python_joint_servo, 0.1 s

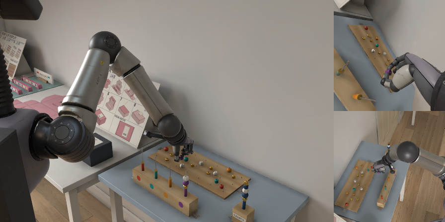R joints 134 2 -49 128 -56 44 55, 374 -401 123, 0 0 -100, 92 -38 0, 4, tips 15 26 90, 15 48 92, 6 37 59, -8 34 53. Torso joints 786. Base. Camera -625 -527 764, 90 16 -41, 17 -99 -1
arm.servo_j([2.333, 0.039, -0.859, 2.227, -0.979, 0.761, 0.967])
arm.gripper.move(0.004)
arm.move_thumb(0.015, 0.026, 0.090)
arm.move_index(0.015, 0.048, 0.092)
arm.move_middle(0.006, 0.037, 0.059)
arm.move_ring(-0.008, 0.034, 0.053)
torso.move(0.786)
base.move(0.000, 0.000, 0.000)

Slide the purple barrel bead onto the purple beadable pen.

arm.servo_j([2.425, 0.111, -1.053, 2.306, -1.201, 0.912, 0.861])
arm.gripper.move(0.002)
arm.move_thumb(0.015, 0.027, 0.090)
arm.move_index(0.015, 0.046, 0.091)
arm.move_middle(0.006, 0.037, 0.060)
